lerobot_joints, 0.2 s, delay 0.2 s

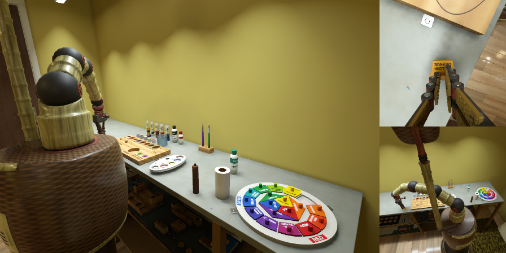R joints -54 59 21 46 0 53 -49, 502 654 39, 1 0 -100, -97 -23 0, 9. Torso joints 340. Base. Camera -225 -706 446, 79 57 -25, 58 -81 -3
{"j1.pos": -54.1, "j2.pos": 58.5, "j3.pos": 20.8, "j4.pos": 46.1, "j5.pos": -0.3, "j6.pos": 53.2, "j7.pos": -49.4, "grip.pos": 7, "t1.pos": 340.3, "forward.pos": 0.0, "left.pos": 0.0, "turn_left.pos": 0.0}

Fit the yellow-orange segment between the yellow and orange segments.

{"j1.pos": -51.4, "j2.pos": 43.7, "j3.pos": 25.3, "j4.pos": 58.3, "j5.pos": 0.2, "j6.pos": 51.5, "j7.pos": -46.4, "grip.pos": 0, "t1.pos": 340.5, "forward.pos": -0.2, "left.pos": 0.0, "turn_left.pos": 0.0}
